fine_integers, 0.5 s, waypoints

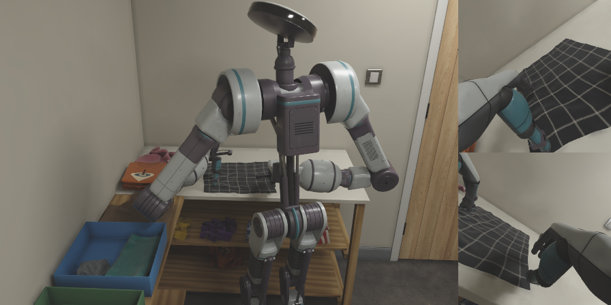R 333 -105 857, 44 -16 -88, 83 -31 47, 42, tips 21 26 153, 30 89 154, 6 89 154. L 468 144 845, -1 0 -100, -94 35 1, 119, tips 21 13 152, 30 -129 154, 6 -130 155. Base. Camera -1352 651 1815, 87 -28 -41, -30 -95 0
33272,-10484,85688,22329,15512,3903,4231,2124,2649,15316,2983,8945,15444,559,8893,15436,46807,14361,84462,17899,-25742,-52,11900,2116,1329,15163,2973,-12930,15363,610,-13009,15451,0,0,0

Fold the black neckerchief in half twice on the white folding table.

33141,-10388,87115,23542,16677,2613,3274,2187,3234,15267,2981,8433,15444,559,8498,15436,46194,15035,86416,17771,-25851,-30,8311,2140,-954,15343,2962,-10914,15487,615,-11206,15446,-7,6,1
